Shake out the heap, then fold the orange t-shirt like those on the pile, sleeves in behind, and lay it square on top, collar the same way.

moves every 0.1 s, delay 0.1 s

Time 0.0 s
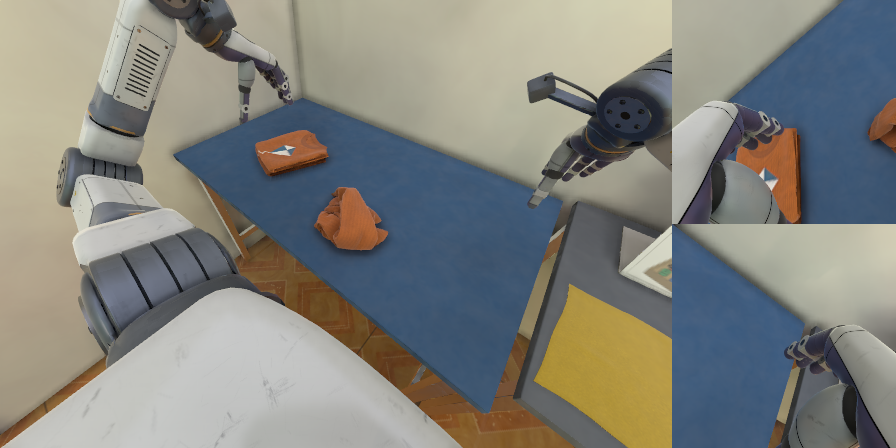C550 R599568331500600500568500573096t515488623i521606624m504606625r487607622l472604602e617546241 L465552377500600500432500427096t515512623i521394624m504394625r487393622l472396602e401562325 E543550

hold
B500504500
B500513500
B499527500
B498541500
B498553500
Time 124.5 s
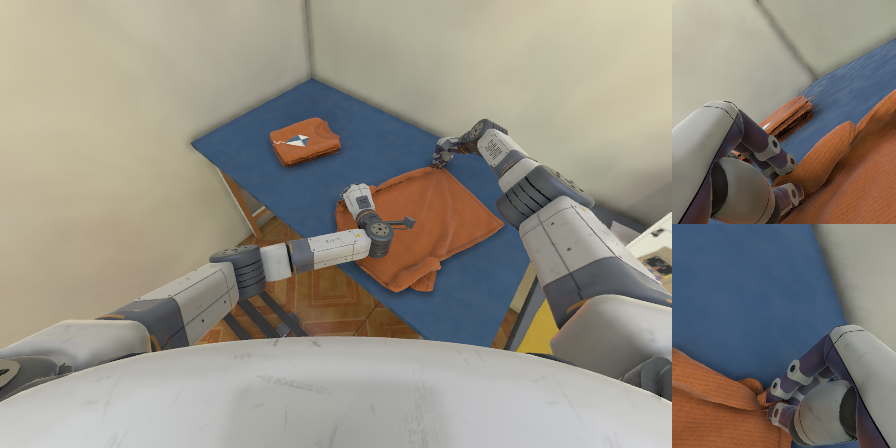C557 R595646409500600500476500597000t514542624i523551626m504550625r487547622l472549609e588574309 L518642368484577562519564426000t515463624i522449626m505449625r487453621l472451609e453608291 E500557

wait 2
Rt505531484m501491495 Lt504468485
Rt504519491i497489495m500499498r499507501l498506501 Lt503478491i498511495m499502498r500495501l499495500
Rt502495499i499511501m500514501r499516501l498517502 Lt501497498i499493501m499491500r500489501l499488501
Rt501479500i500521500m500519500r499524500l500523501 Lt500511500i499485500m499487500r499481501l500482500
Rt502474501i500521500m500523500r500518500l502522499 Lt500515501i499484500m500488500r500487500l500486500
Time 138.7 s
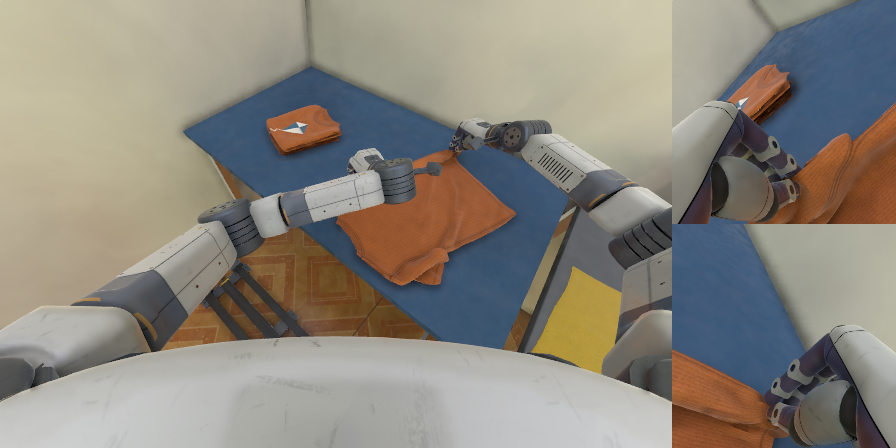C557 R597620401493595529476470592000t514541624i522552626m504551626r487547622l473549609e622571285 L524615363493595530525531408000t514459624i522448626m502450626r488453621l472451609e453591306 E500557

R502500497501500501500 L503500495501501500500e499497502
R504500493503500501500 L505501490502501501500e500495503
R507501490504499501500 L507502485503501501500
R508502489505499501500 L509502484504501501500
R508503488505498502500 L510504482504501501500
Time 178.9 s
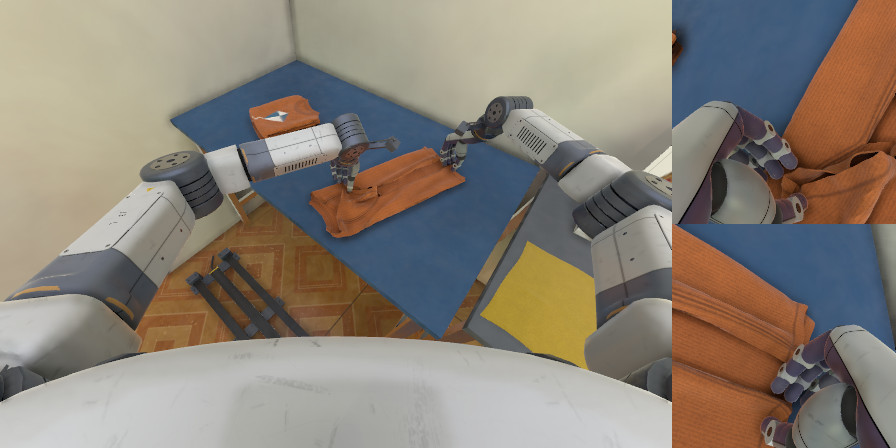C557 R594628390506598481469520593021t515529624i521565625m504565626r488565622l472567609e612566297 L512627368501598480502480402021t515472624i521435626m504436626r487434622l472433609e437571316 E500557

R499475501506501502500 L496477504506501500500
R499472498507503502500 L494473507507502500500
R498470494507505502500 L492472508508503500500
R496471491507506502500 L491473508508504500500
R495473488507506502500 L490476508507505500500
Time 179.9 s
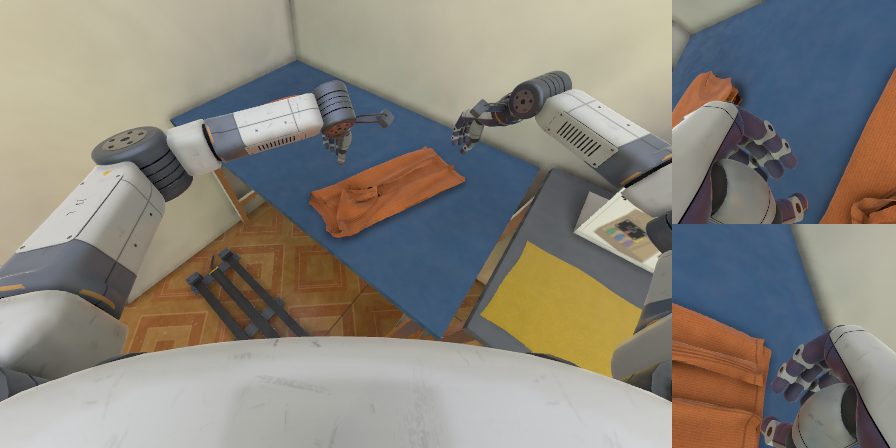C557 R591606386500600500480500598021t515529624i521565625m504565626r488565622l472567609e626559285 L506606375500600500494500400021t515472624i521435626m504436626r487434622l472433609e428561317 E500557

hold
R500500500
hold
R494501501t500492500i500508500m500507499r500508500l500508500 L498501502500501500500t500507500i500493500m500492500r500492500l500492500
R484501504500500501500 L493501506500502499500
R475502506m500506500 L488502509499502498500
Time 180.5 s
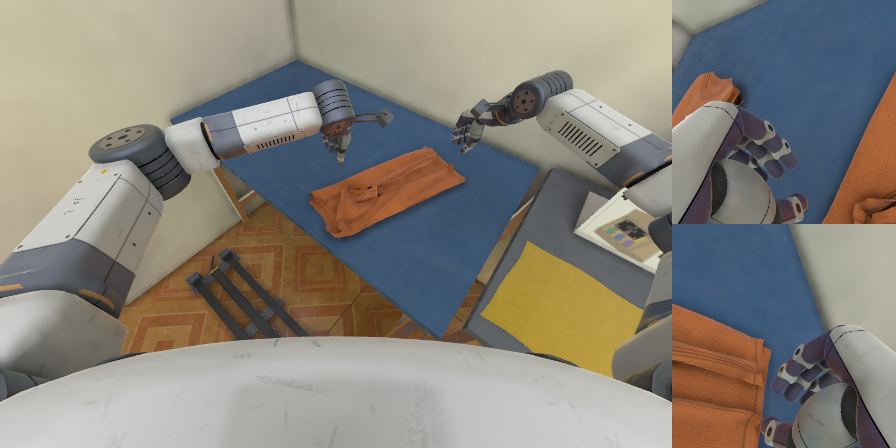C557 R591606386500600500481500598023t515528624i521566625m504566625r488567622l472569609e626559285 L506606376500600500494500400024t515473624i521434626m504434626r487433622l472431609e427560317 E500557

R471501507499500502500 L485502511499502498500
R468501508 L484502512500503498500t500501500i500499500
R466501508500500502500 L483501513500503498500
R463502509500500502500 L482502514500503498500
R460502509500500503500 L479502515499503497500
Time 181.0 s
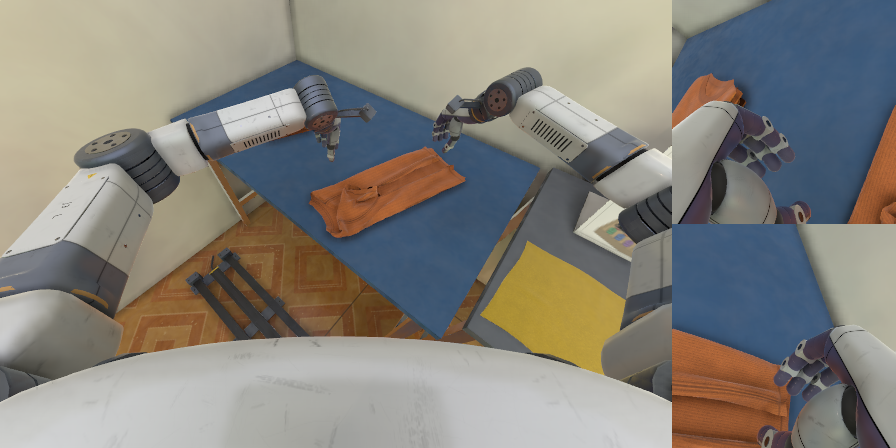C557 R577606389497600499480500598036t515521624i521573625m504572625r488573622l472575609e620561291 L499606381503600499489500401036t515479624i521428626m504428626r487427622l472425609e422561315 E500557

R456502511499500503500e477502521 L478503516499504497500
R453503511499500503500e475502521 L476503518500504497500
R450503512500500503500e471503523 L476503519500505497500
R448503512500500503500e469503522 L474503519500505497500
R446502513500500503500 L474502520499505496500
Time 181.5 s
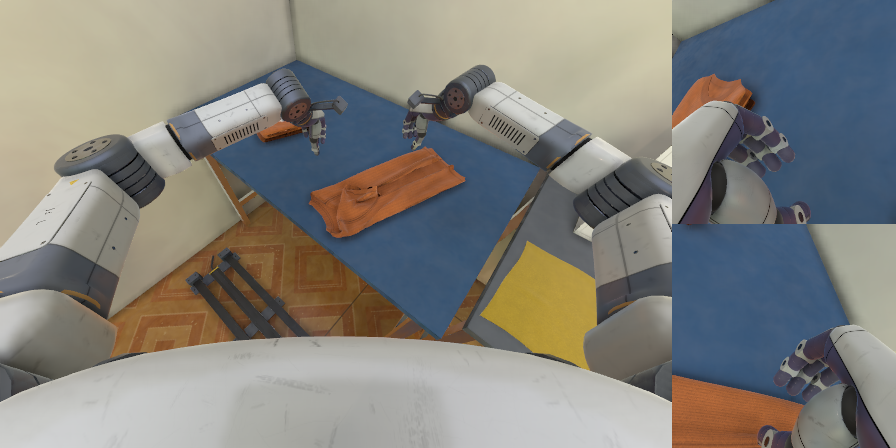C557 R555608394492600498480500598036t515521624i521573625m504572625r488573622l472575609e609563301 L488608389508600498483499402036t515479624i521428626m504428626r487427622l472425609e416562313 E500557

R447503513499500503500 L474502520499504496500
R448503512499500503500 L474502520499504496500
R449503512500500504500 L475503519500505497500
R451502512500500503500 L476503518500505497500
R454502511500500503500 L477503517500504497500
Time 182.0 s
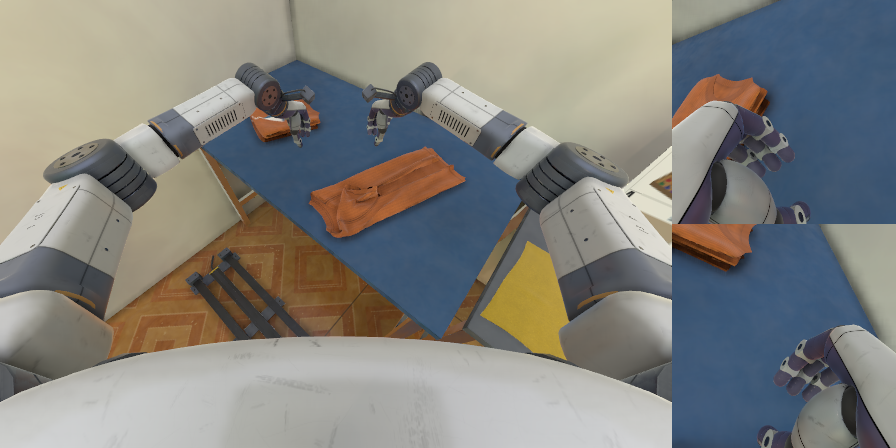C557 R529609400487599497480500598036t515521624i521573625m504572625r488573622l472575609e590564311 L476609399513599496475499403036t515479624i521428626m504428626r487427622l472425609e413563311 E500557

R457501510500500503500e463497512 L479502516500503497500
R461502509500500503500e465496510 L480502515500503498500
R464502509500500502500 L483502513500503498500
R467503507500500502500 L485502512500503498500
R470502507500500502500 L486502511499503498500
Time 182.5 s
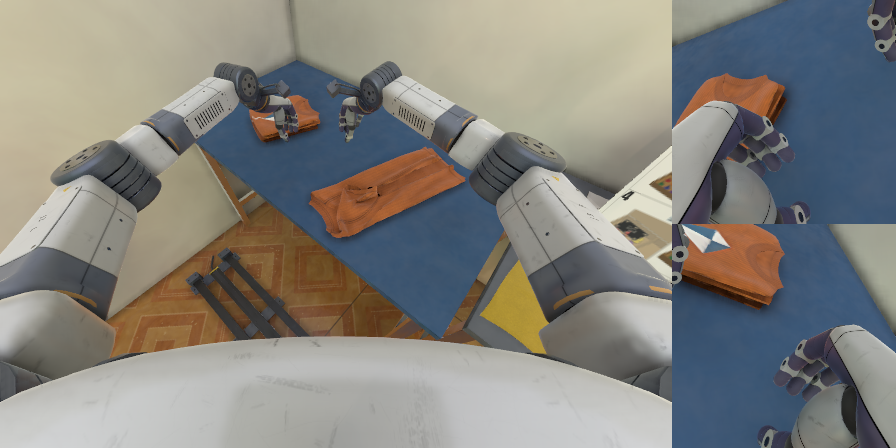C557 R508610405482598496480500598036t515521624i521573625m504572625r488573622l472575609e572564317 L466610406517598494469500405036t515479624i521428626m504428626r487427622l472425609e414564312 E500557

R472501507500500502500 L486501511499503499500
R479501505 L490501508500502499500
R489500503 L495500504
L498500501
R500499500
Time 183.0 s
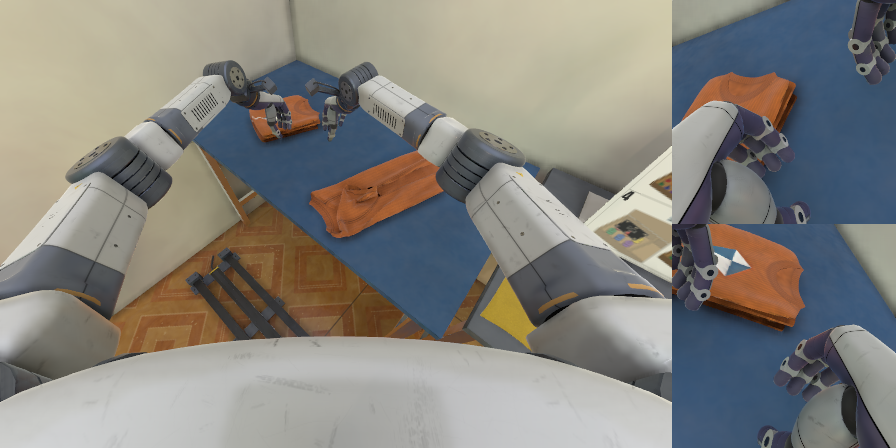C557 R496611408480598496480500598036t515521624i521573625m504572625r488573622l472575609e559563318 L460611410520598493465500406036t515479624i521428626m504428626r487427622l472425609e418564313 E500557

hold
hold
B502502495
B505505486
B509510476
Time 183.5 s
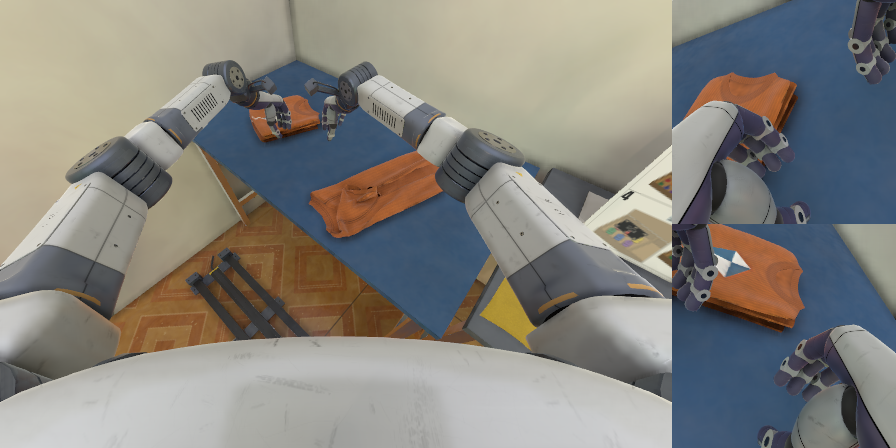C557 R496611408480598496480500598036t515521624i521573625m504572625r488573622l472575609e559563318 L460611411519598493465500406036t515479624i521428626m504428626r487427622l472425609e418564313 E500557

B512514466
B515519456
B518523447
B521527439
B522532432
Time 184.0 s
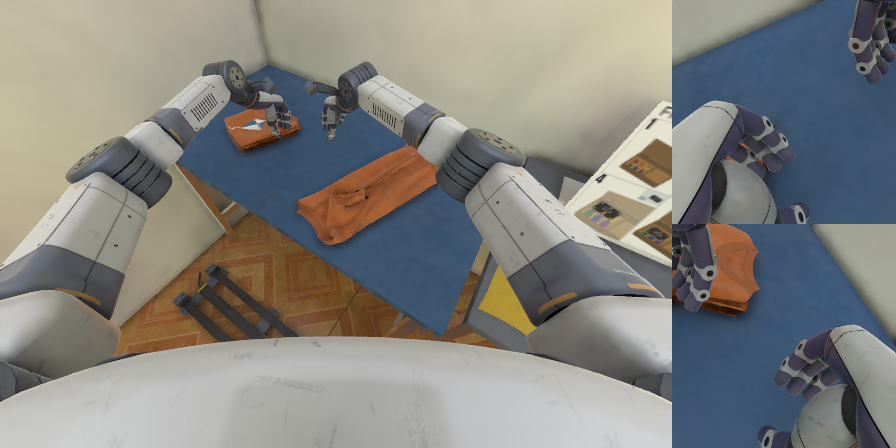C557 R496611408480598496480500598036t515521624i521573625m504572625r488573622l472575609e559563318 L460611411519598493465500406036t515479624i521428626m504428626r487427622l472425609e418564314 E500557

B521536426
B522541421
B521544418
B519547415
B516548413
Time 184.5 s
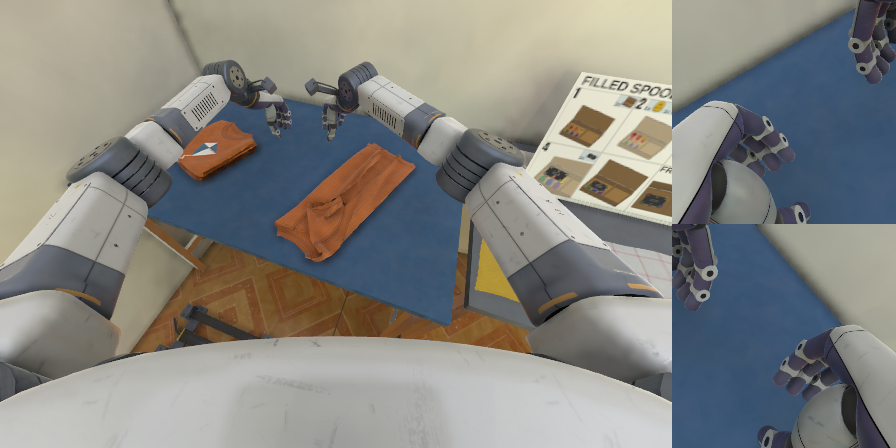C557 R496611408480598496480500598036t515521624i521573625m504572625r488573622l472575609e559563318 L460611411519598493465500406036t515479624i521428626m504428626r487427622l472425609e418564313 E500557

B513549414
B510549415
B507548418
B504545423
B501542428
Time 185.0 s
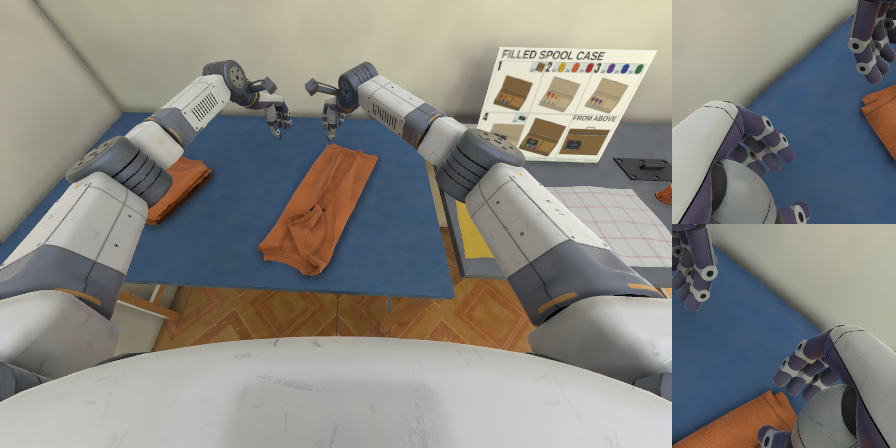C557 R496611408480598496480500598036t515521624i521573625m504572625r488573622l472575609e559563318 L460611411519598493465500406036t515479624i521428626m504428626r487427622l472425609e418564313 E500557

B499537434
B497533440
B496527449
B496522458
L500500500 B497516469
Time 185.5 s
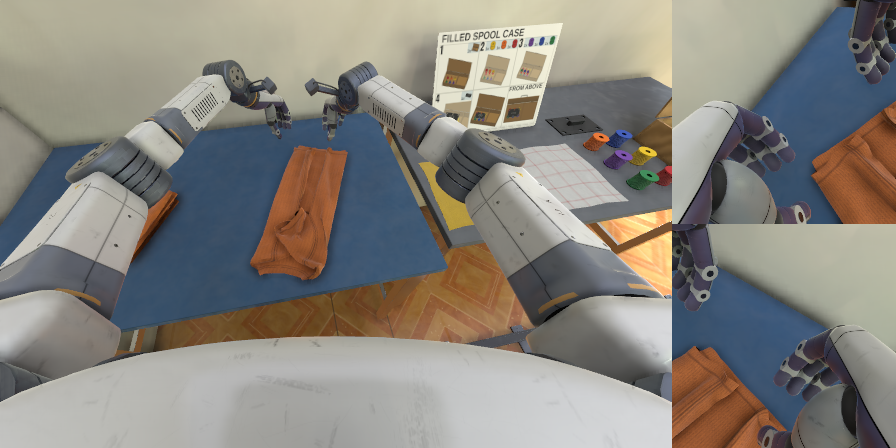C557 R496611408480598496480500598036t515521624i521573625m504572625r488573622l472575609e559563318 L460611411519598493465500406036t515479624i521428626m504428626r487427622l472425609e418564313 E500557

B498511478
B499506489
hold
hold
hold
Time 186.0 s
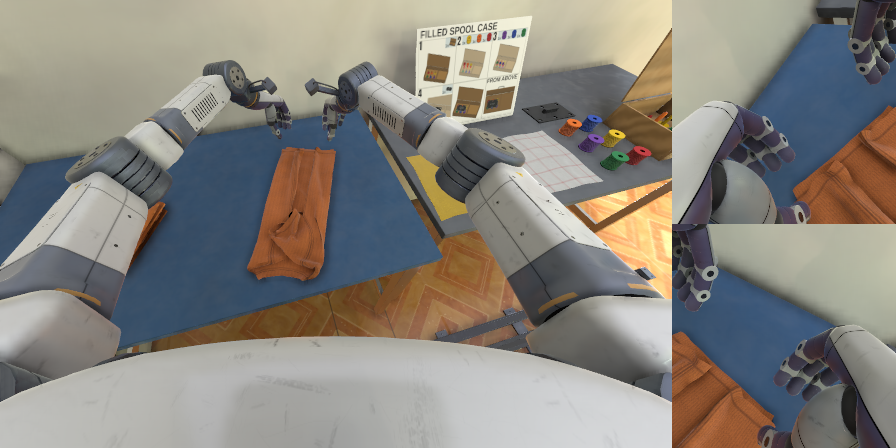C557 R496611408480598496480500598036t515521624i521573625m504572625r488573622l472575609e559563318 L460611411519598493465500406036t515479624i521428626m504428626r487427622l472425609e418564313 E500557

hold
R500503502t500498500i500501500m500502500r500501500l500502500 L500503502t500502500i500498500m500498500r500499499l500499500
R499506503 L501506503
R499510504i500501500r500501500 L502510505
R499512506 L502512506
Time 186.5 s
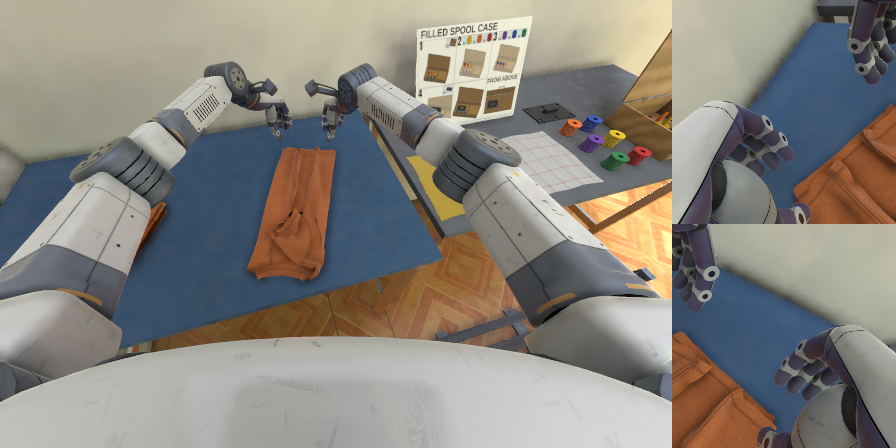C557 R496612409480598496480500598039t515520624i521573625m504574625r488574622l472577609e558563318 L461612411519598493465500406039t515480624i521426626m504426626r487426621l472424609e419564314 E500557

R499517507 L502516507
R498520507 L503519507
R499523505e481502498 L502523506
R499523504e481501498 L501524504
R500523503 L501524502
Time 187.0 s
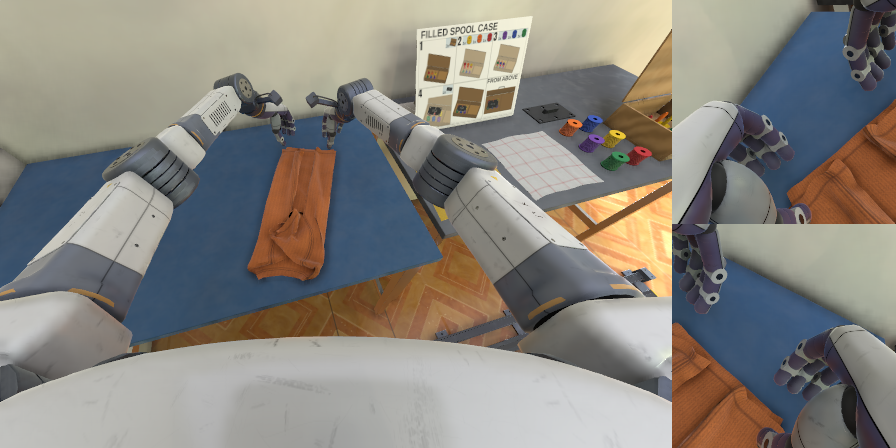C557 R495621411480598496480500598040t515519624i521574625m504574625r488574622l472577609e549565317 L461621414520598493465500406040t515480624i521426626m504426626r487426621l472424609e428566316 E500557

R500522501 L500522501
R500519501 L500518501
R500515500 L500515500
R499513499e479499495 L501512499
R500511498e482499496 L500509499
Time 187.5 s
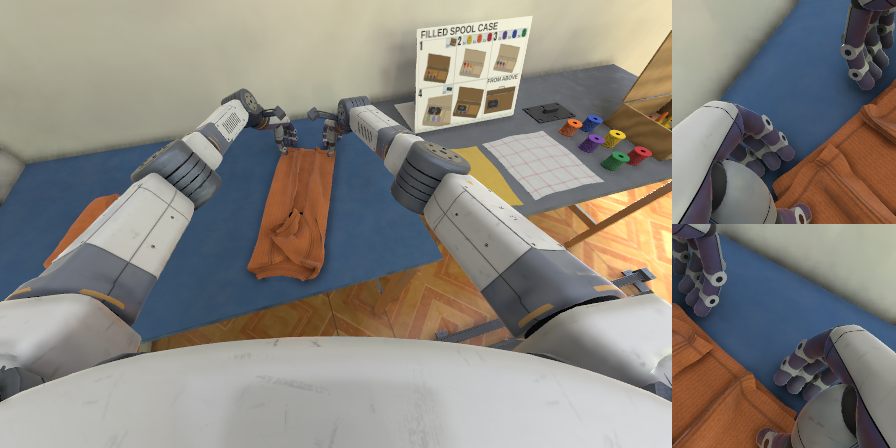C557 R495631412480598496480500598040t515519624i521574625m504574625r488574622l472577609e540566315 L462631415520598493465500406040t515480624i521426626m504426626r487426621l472424609e437568317 E500557

R500506499e487498497 L500505499
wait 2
R500502500
hold
Rt500504500i500495500m500495500r500495500l500494500 Lt500495500i500506500m500506500r501504500l500505500
R500501500e510504502
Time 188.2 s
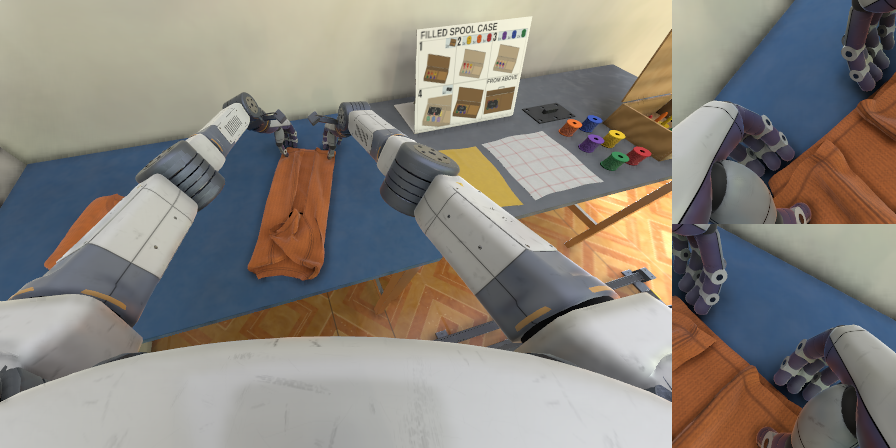C557 R495632412480598496480500598039t515520624i521574625m504574625r488574622l472577609e535566314 L462632415519598493465500406039t515480624i521426626m504426626r487426621l472424609e438568317 E500557

Rm500495500r500495500e517506503 L499502500i500506500m500506500r500504500l500505500
R501501499t500504500i500495500m500495500r500495500l501495500 L499502499t500496500i500506500m500506500r500504500l501505500
R501501498m500495500r500495500l500495500 L499502498t500496500i500506500m500506500r500504500l501505500
R501501498t500503500i500495500m500495500r500495500l500495500 L499502498t500496500i500506500m500506500r500504500l500505500
R500501498t499504500i500495500m500495500r500495500l500495500 L498502498t500495500i500506500m500506500r500504500l500505500
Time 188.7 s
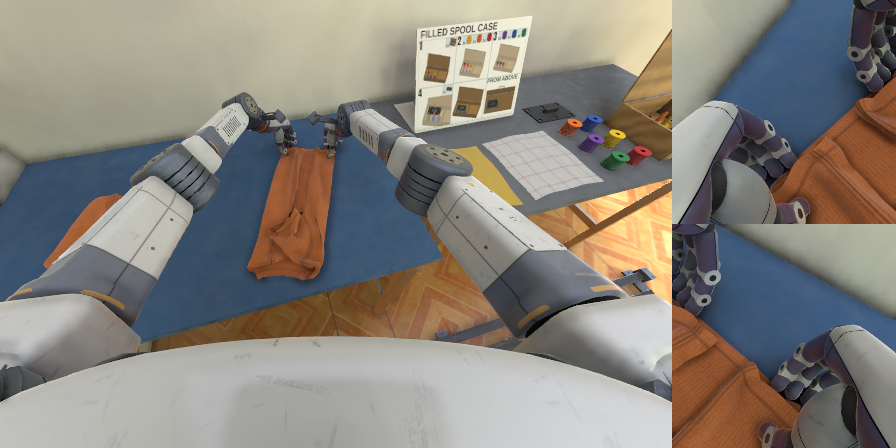C557 R495632411480598496480500598027t516525624i521566625m504567625r488567622l472568609e542568315 L461632414519598493465500406025t515475624i521435626m504435626r488432621l473432609e435569316 E500557

R500501498i500495500m500495500r500495500l500495500 L499502498t500495500i500506500m500506500r500504500l500505500
R501501498t500503500i500495500m500495500r500495500l500495500 L499502498t500495500i500507500m500506500r500504500l500505500
Rt500504500i500495500m500495500r500495500l500495500 L499502498t499495500i500507500m500506500r500504500l500505500
R501502499t500504500i500495500m500495500r500495500l500495500 L499502498t499494499i500507499m500506499r500504500l500505500
R500502498t499504500i500494500m500495500r500495500l500495500 L499502498t499494500i500507499m500507499r500504500l500506500
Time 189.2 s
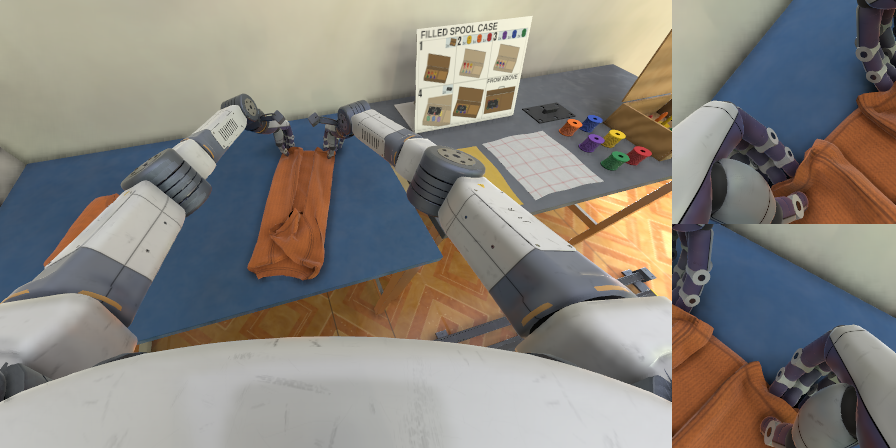C557 R496632410480598496480500598015t516529624i521559626m504559626r488559622l472561609e547569316 L461632413519598493465500406011t516470625i521444626m504444626r488438621l472439609e431571315 E500557

R501502498t499505500i500494500m500494500r500495500l500495500 L499502498t500494499i500507498m500506499r500504500l500506500
R500502498t499505500i500494500m500494500r500495500l501495500 L499502498t499494500m500506500r500504500l500506500
R501502498t499505500i500494499m500494499r500495500l501495500 L499503498m500506499r500504500l500506500
Rt499506500i500493498m500494499r500495500l500495500 Lt501486496i499507498m501504498r500510500
Rt500507499m500494499r500495500l500496500 Lt502472489i498514494m501508495
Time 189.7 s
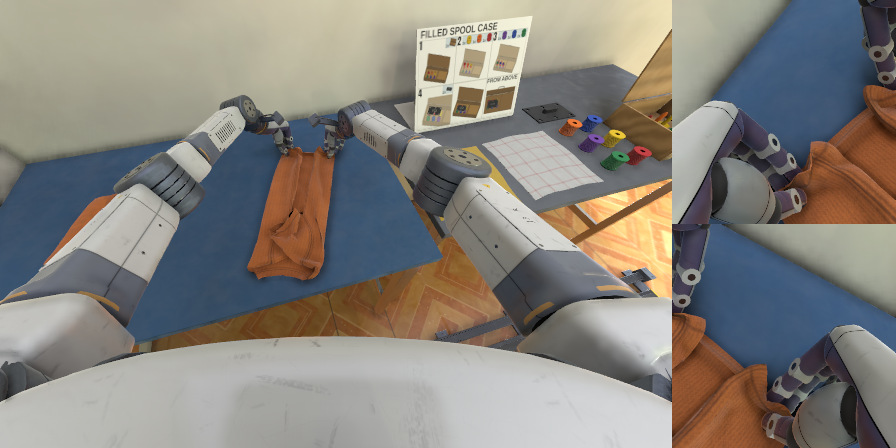C557 R496632409480598496480499598004t515533625i521552626m504553626r487551622l473553609e550569316 L461632412520598493465501406003t515467626i522449625m503450627r488444621l472448610e428572314 E500557

Rt500505499i500498499m500498499 Lt504464483i497520491m501511494
Rt501517495i499491497m500495497 L499503500
Rt502528489i498485494m501492495
Rt504536483i497480491m501489494 Lt504465483i497521490
hold
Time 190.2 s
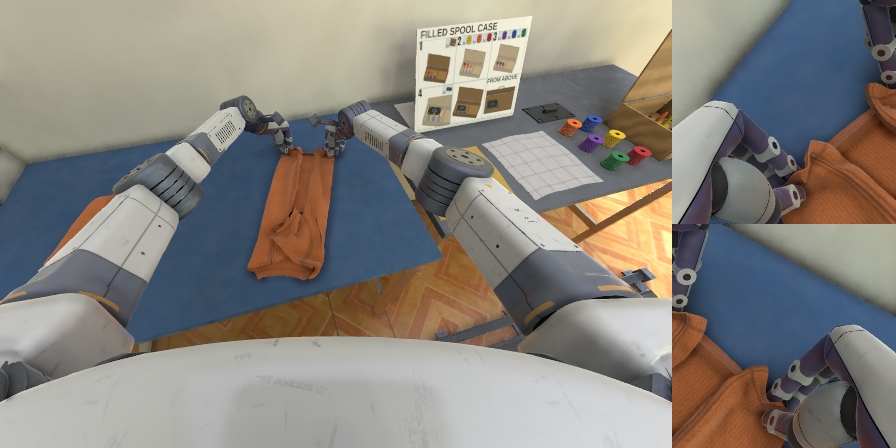C557 R496632409480598496480500598001t516535625i521550626m504551626r487547622l472549609e551569316 L461632412520598493465501406000t516464625i522449626m501450626r488453621l472451609e428572314 E500557

R500503501
Rt503536483i497481491m500489494
hold
hold
hold
R500497499501500500500m503489495 L498496498500500500500
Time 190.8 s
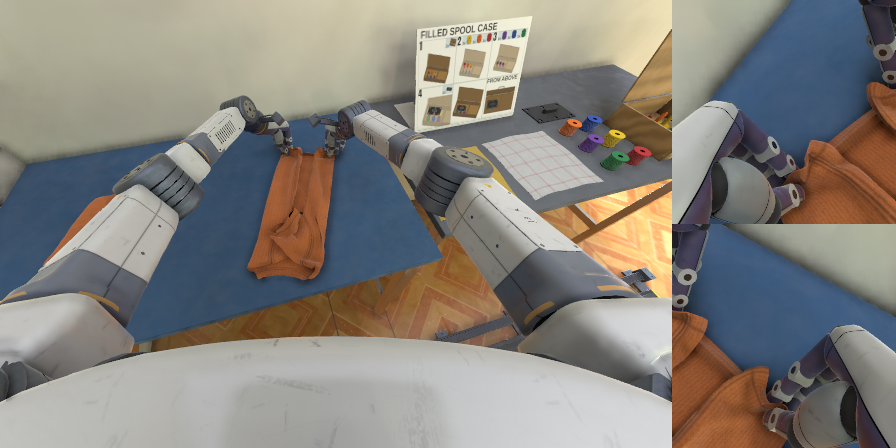C557 R496632409479598496480500598000t515536625i521550626m502550626r487546622l472549609e551569316 L461632412520598493465501406000t515464625i521449626m501450626r488453621l472451609e428572314 E500557

R500490497502500501500i498480490 L498490496502500499500
R500485494503500501500 L498485494503500499500
R500482491504500501500 L500483491504500498500t504466484
R500482488505500501500 L499482488504500498500e469498489
R500484486505500501500e529501497 L498484485505500498500
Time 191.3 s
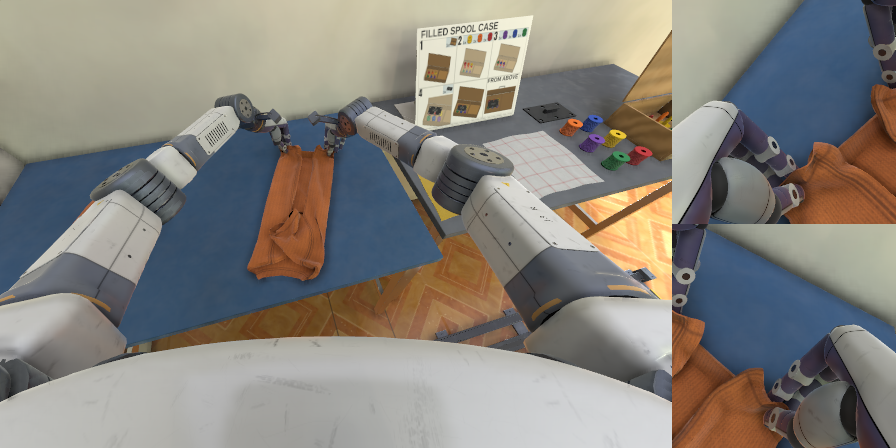C557 R496627407479598500480496598000t515536625i521551626m502550626r487546622l472549609e560569317 L460627410521598497465504406000t515463624i521448626m501450626r488453621l472451609e419573311 E500557

R498486481506500501500e530504495 L498485481506500498500m504512494
R498487475507500501500e532503495 L498487476507500497500
R498488470508500502500 L497489471507500497500
R498491468507500502500 L497491468507501497500
R497495469506500502500 L498495468506501497500
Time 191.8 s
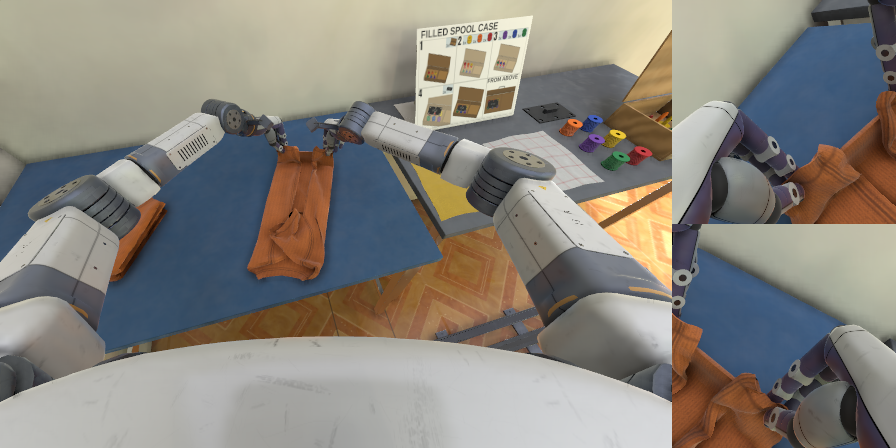C557 R495620397477597511481484597000t515536625i521551626m502550626r487546622l472549609e575569315 L459620400524597507465516407000t516463624i521448626m504450627r488453621l472451609e401574301 E500557

R497499471506500501500 L498498470506500497500
R498500473505500501500 L498501473505500497500
R498501474504499501500 L498501475504500498500
R498500477504499501500 L498500478503500498500
R498501479503500501500e509506494 L498500479503500499500
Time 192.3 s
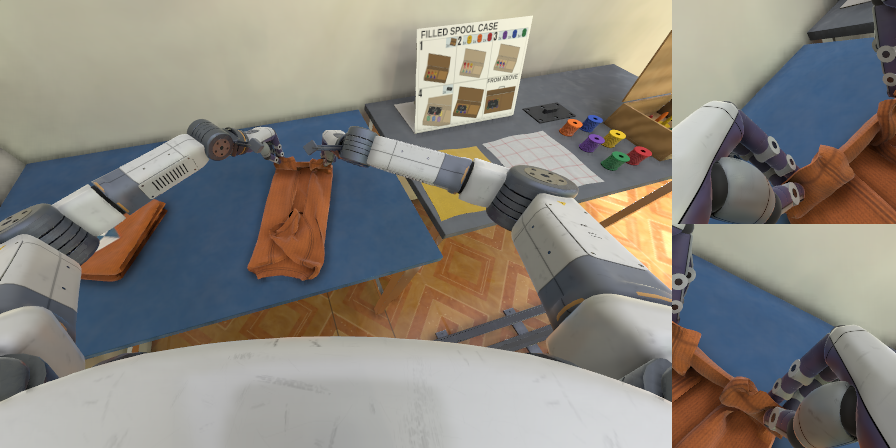C557 R494618383475594521481474595000t515537625i521551626m502550626r487546622l472549609e585575310 L458618386528594517466526410000t516463624i521448626m505450627r488453621l472451609e388576289 E500557

R499501482503500501500e507505495 L498501482503501499500
R499501484e506504496 L498501484503501499500
R499501490501500500500e503504497 L499500490
R499500496e501501499
hold
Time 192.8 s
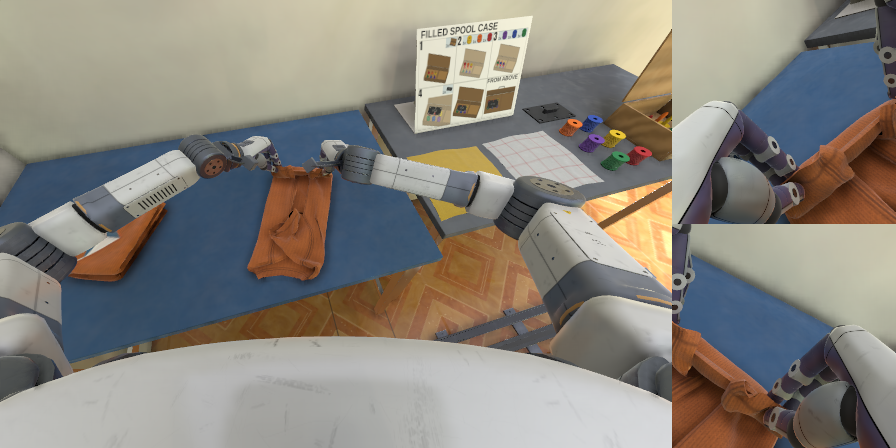C557 R493618375473593525481469593000t515537625i521551626m502550626r487546622l472549609e588578308 L458618378530593521466531411000t516463624i521448626m505450627r488453621l472451609e382577282 E500557

L500501501
hold
hold
hold
R500496500e501496500 L500496500e499494501
R500488500e501489500 L500488500e499486501
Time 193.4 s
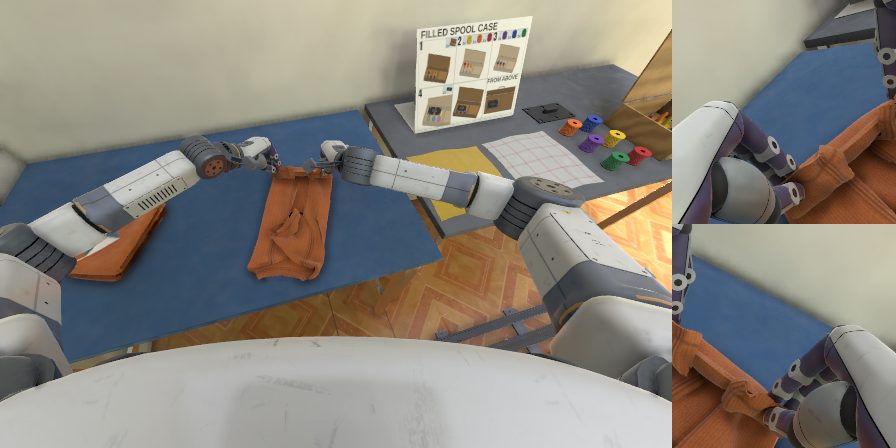C557 R493619375474593525481469593000t515537625i521551626m502550626r487546622l472549609e588578307 L458619378530593521466531411000t516463624i521448626m505450627r488453621l472451609e382577282 E500557

R500479500e501481500 L500479500e499480500
R500473499e501476500 L500473499e500477500
R500473499e501475500 L500473499e500476500
R500474500e501475500 L500475500e500475500
R500477501e500477500 L499478500e500476500
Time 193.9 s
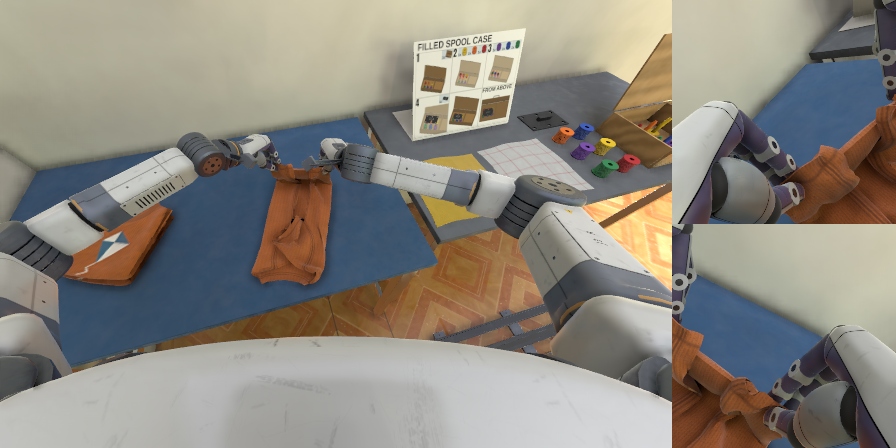C557 R493617374473593525481469593000t515537625i521551626m502550626r487546622l472549609e588578308 L458617377530593521466531411000t516463624i521448626m505450627r488453621l472451609e382577282 E500557

R500477501e500477500 L500477501e500477500
R500479500e500478500 L500478500e500478500
R500478499e501478500 L500478500e500478500
R500480500e501479499 L500480500e500479500
R500485500e500481499 L500485500e501481500
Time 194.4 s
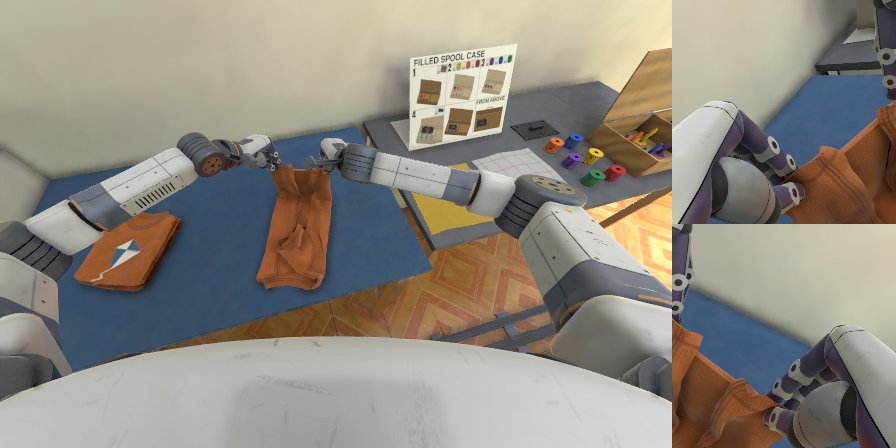C557 R493617374473593525481469593000t515537625i521551626m502550626r487546622l472549609e588578308 L458617377530593521466531411000t516463624i521448626m505450627r488453621l472451609e382577282 E500557

L500493500
hold
R500501500
hold
hold
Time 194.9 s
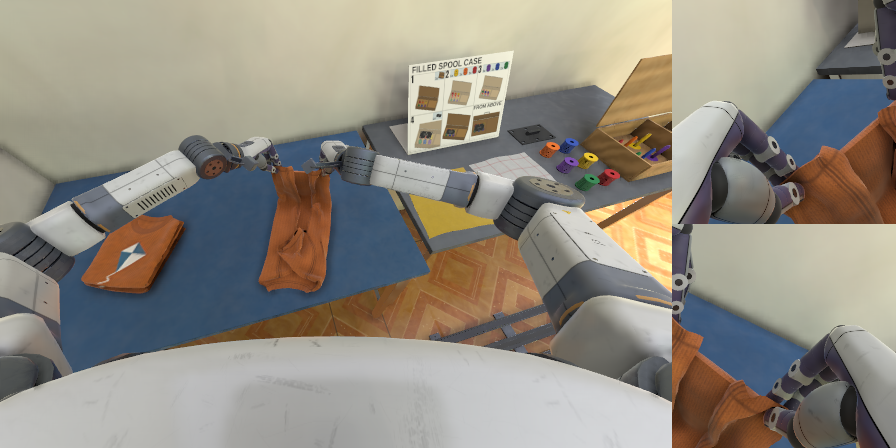C557 R493618374474593525481470593000t515537625i521551626m502550626r487546622l472549609e588578307 L458618377530593521466531411000t516463624i521448626m505450627r488453621l472451609e382576282 E500557

hold
hold
R500500493501500500500 L499500493
R499500486502500500500 L499500486501500500500
R499500481 L498500481501499499500
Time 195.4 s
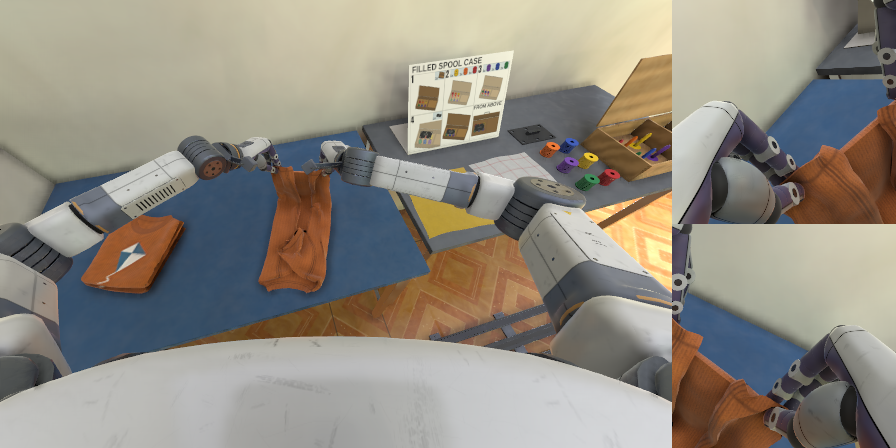C557 R493618373474593526481469593000t515537625i521551626m502550626r487546622l472549609e588578307 L457618376530593521466531411000t516463624i521448626m505450627r488453621l472451609e382576281 E500557

R499500480502500500500 L499499480502500499500
R499501480502500500500 L498501479502500499500
R498502478502500501500 L499501479
R498501477502500501500e504506494 L498501477501500499500
R498501475502500500500e505506494 L499501475502500499500
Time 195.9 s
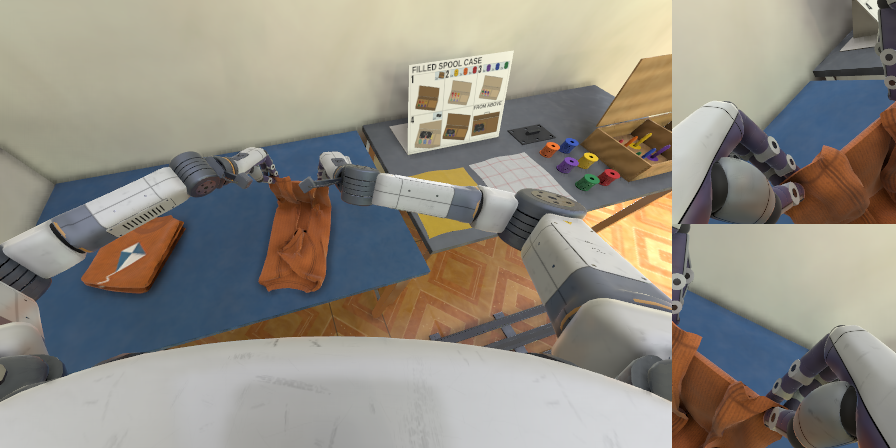C557 R492619363473592529482465592000t515537625i521551626m502550626r487546622l472549609e591582304 L457618366531592524467534412000t516463624i521448626m505450627r488453621l472451609e377577274 E500557

R498501473502500500500e503507494 L498502473502500499500
R498503472502500500500e503510493 L498503472502500499500
R498504471503500501500e502511492 L497504471502500499500
R497506470e501512492 L498506469502500499500
R497509468502500500500e500514491 L498508468502500499500
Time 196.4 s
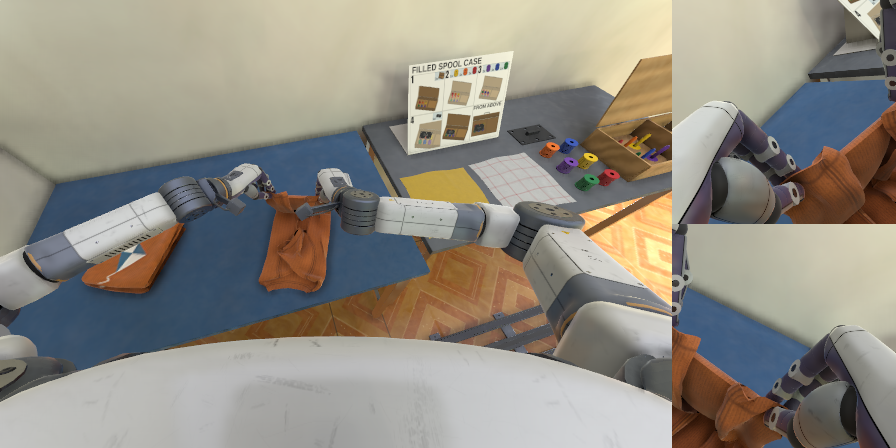C557 R491620350472590533482461590000t515537625i521551626m502550626r487546622l472549609e593586301 L456620353533590527468538413000t516463624i521448626m505450627r488453621l472451609e372577263 E500557

R497511468502500500500e499515490 L498511467502500499500
R497515467502500500500e499517488 L497515468502500499500
R497517468502500501500e498518487 L497517468502500499500
R497519468502500500500e498519486 L498518468502500499500
R498518469502500500500e498518486 L498518468502500500500
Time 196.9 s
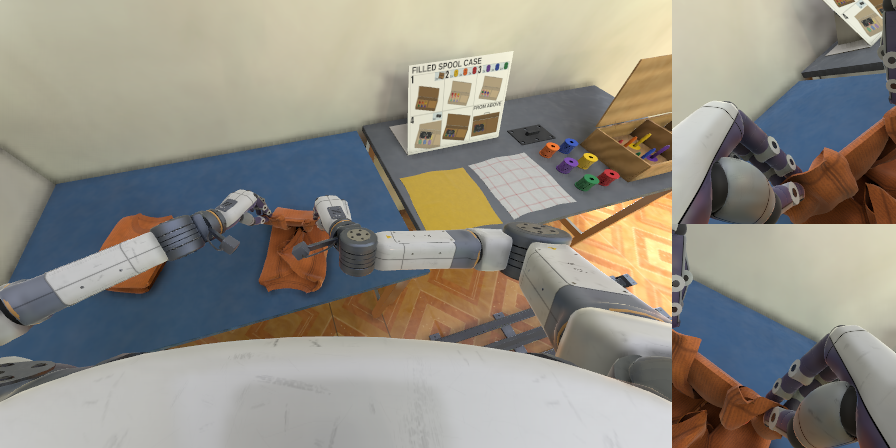C557 R490627334472589536483458589000t515537625i521551626m502550626r487546622l472549609e592594296 L455626337534589531468542415000t516462624i521448626m505450627r488453621l472451609e369578250 E500557

R498518470502500500500e497517486 L498518470502500500500
R498518472502500500500e497516486 L498518472
R498517475502500500500e497515487 L498517474501500499500
R498517476e497513487 L497517476
R498517478501500501500e497512488 L498517477501500499500
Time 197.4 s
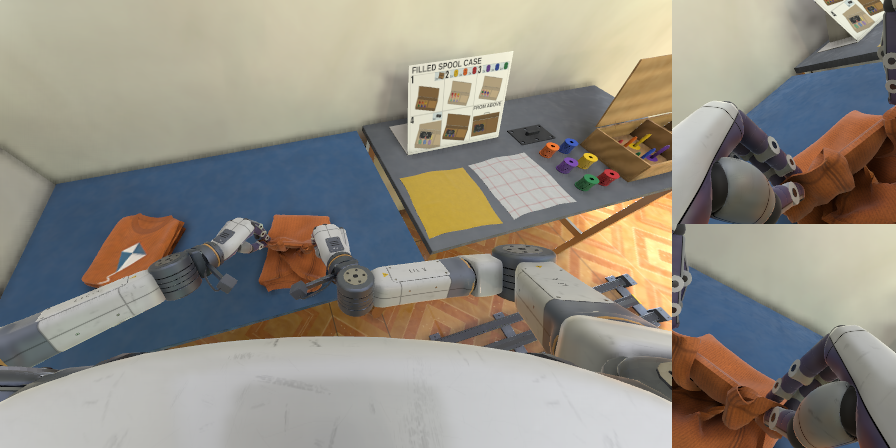C557 R489635320472587539482455587000t515537625i521551626m502550626r487546622l472549609e591602289 L454635323535588533469544416000t516462624i521448626m505450627r488453621l472451609e368580236 E500557

R498516479501500501500 L498516480501500500500
R498516481 L499516481501500500500
R498515483501500500500 L499514483501500500500
R499514485 L499514484
R499513485 L498514486501500500500
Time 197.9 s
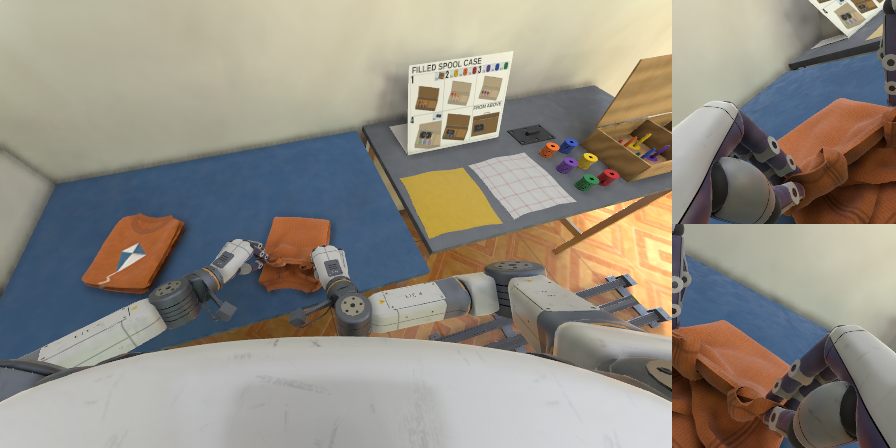C557 R488643311471587541483453587000t515537625i521551626m502550626r487546622l472549609e589608283 L453643313535587535469546417000t516462624i521448626m505450627r488453621l472451609e371585224 E500557

R499513487501500500500 L499513487
R499513488e497505495 L499512488
R500508492 L500507492
hold
L500501500
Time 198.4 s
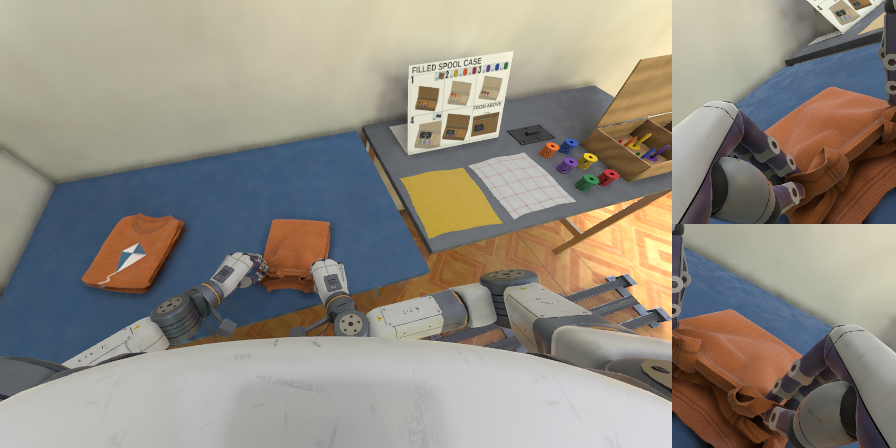C557 R488648305471586542483452586000t515537625i521551626m502550626r487546622l472549609e588611279 L452648308535587535469546417000t516462624i521448626m505450627r488453621l472451609e375588214 E500557

hold
hold
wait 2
R500502499 L500502498
R500505497 L500504497
R499507495 L499507495
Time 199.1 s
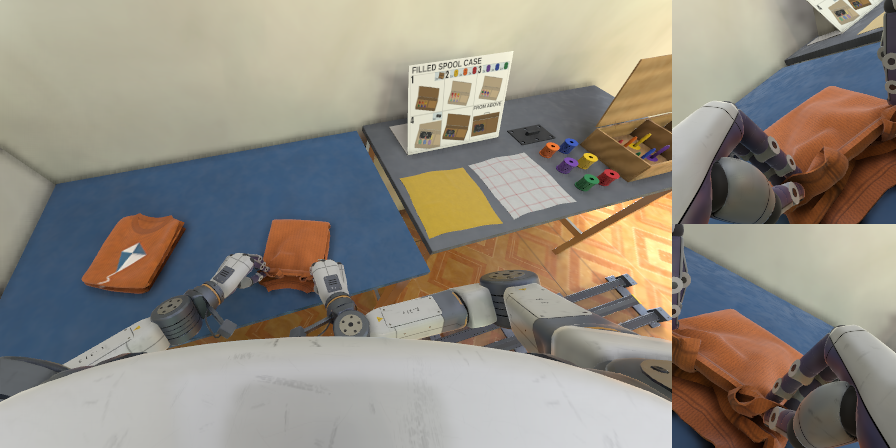C557 R488649305471586541483453586000t515537625i521551626m502550626r487546622l472549609e588611279 L452648308535587535469546417000t516462624i521448626m505450627r488453621l472451609e376589214 E500557

R499507494 L499507494
R499507495 L500507494
R500506496 L500506496
R500504498
hold
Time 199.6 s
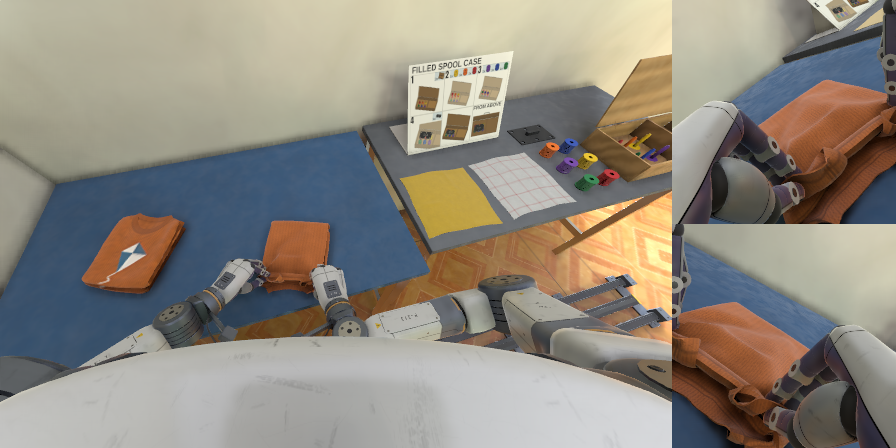C557 R487652303471586542483453586000t515537625i521551626m502550626r487546622l472549609e588613277 L452652305535587535469546417000t516462624i521448626m505450627r488453621l472451609e378590210 E500557

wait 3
Rt503531486i498481492m503492495r500502500l500502500 Lt503471486i498519491m500509494r500498501l500499500
Rt502515494i500495497m501502498r499511501l499505500 Lt501486494i500505497m499498498r499492501l499493500
Rt500496499i500510500m501512500r499515500l499516501 Lt499505499i500490499m500488498r500484501l499482501
Rt499490499i499512499m501515499r500515500l499518500 Lt499512500i499486499m501488499r500483500l500481500
Rt499488500i499517499m501513499l500512500 Lt499515501i499485499m501487499r501487500l501487499
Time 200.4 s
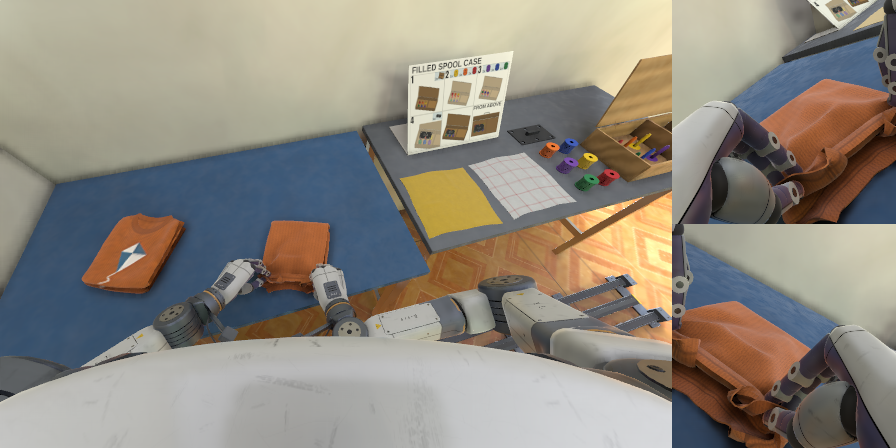C557 R487652303471586541483453586002t516537624i522552626m503554626r487555622l472555610e588613277 L452652305535587535469546417001t516461623i522445626m503445626r487445622l471444610e378591210 E500557

Rm501508499r501508500l501507499 Lt499510501i499491500m500491500l501494499
Rt500497500i500506500m500503500 Lt500503500i500497500m500495500l501498500
Lm500499500
Ri500499500 Lt500499500
R500499500l500501500 L500499500
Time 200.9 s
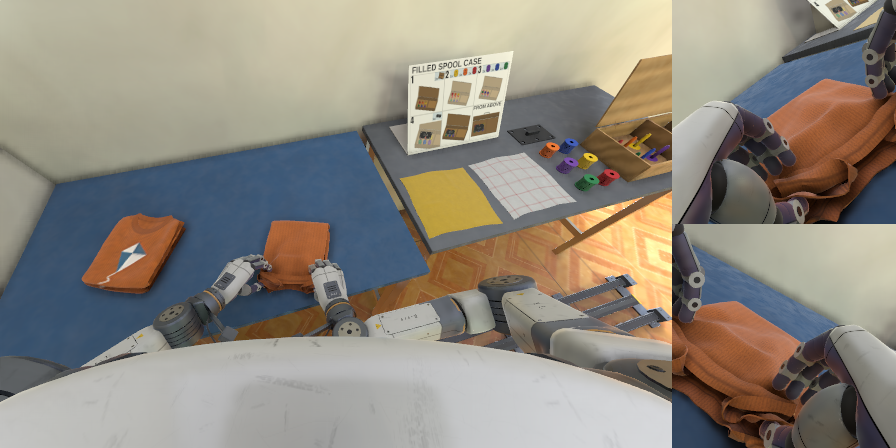C557 R487652303471586541483453586027t515526624i521568625m504568625r488568622l472569609e588613277 L452652305535587535469546417027t515474624i521432625m504432625r488433622l472430610e378591210 E500557

hold
R500498500 L500498500
hold
hold
R500499500 L500499500
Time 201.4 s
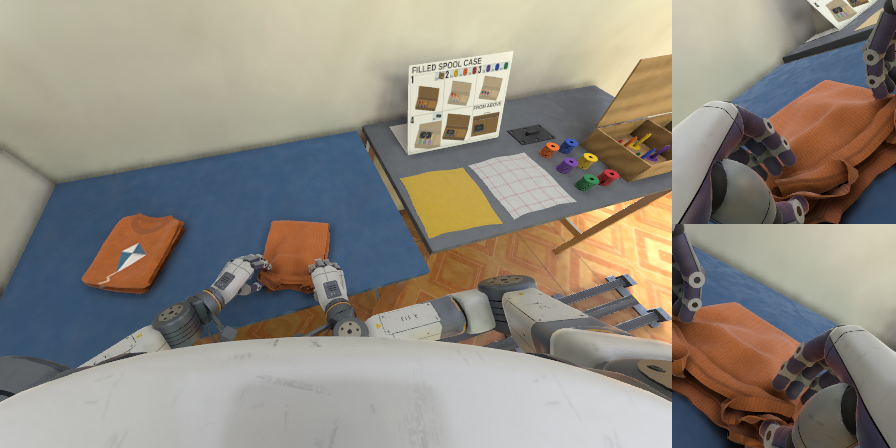C557 R487652303471586541483453586026t515526624i521568625m504568625r488568622l472570609e588613277 L452651305535587535469546417026t515474624i521432625m504432625r488433622l473430610e378590210 E500557

hold
hold
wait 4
R500495493497500499500t500487500i500513500m500513500r500511500l501510500 L499495493497500501500t500513500i500488500m500487500r499487499l500487500
R500489487493500499500 L498489488494500502500
R500485487489500498500r500511500l501509500e499498504 L498485488491500503500
